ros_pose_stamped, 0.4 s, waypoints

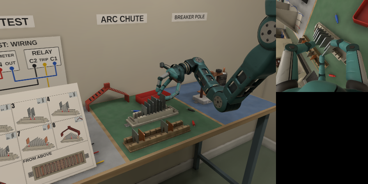R 508 -36 987, 27 66 -70, -28 -65 -71, 51, tips 0 -30 150, 31 18 152, -30 18 152. Base. Camera 41 744 1361, 57 -73 -38, -79 -62 -1
pose: {position: {x: 0.5082, y: -0.0364, z: 0.9865}, orientation: {x: -0.905, y: 0.183, z: -0.074, w: 0.378}}
gripper: {position: 0.0509}
thumb: {thumb_x: 0.0000, thumb_y: -0.0297, thumb_z: 0.1502}
index: {index_x: 0.0314, index_y: 0.0181, index_z: 0.1520}
middle: {middle_x: -0.0305, middle_y: 0.0176, middle_z: 0.1518}
base: {forward: 0.0000, left: 0.0000, turn_left: 0.000}

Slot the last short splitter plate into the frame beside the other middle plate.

pose: {position: {x: 0.5082, y: -0.0364, z: 0.9825}, orientation: {x: -0.905, y: 0.184, z: -0.075, w: 0.377}}
gripper: {position: 0.0364}
thumb: {thumb_x: 0.0000, thumb_y: -0.0294, thumb_z: 0.1509}
index: {index_x: 0.0224, index_y: 0.0127, index_z: 0.1495}
middle: {middle_x: -0.0215, middle_y: 0.0122, middle_z: 0.1494}
base: {forward: 0.0000, left: 0.0000, turn_left: -0.001}
